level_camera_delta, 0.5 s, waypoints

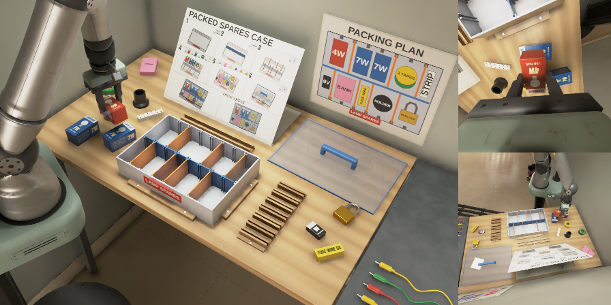R -332 886 1110, -1 100 2, -75 0 -66, 44. Base. Camera 1016, 1 70 72, 100 -1 0

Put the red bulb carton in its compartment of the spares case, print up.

R592501477507586498498
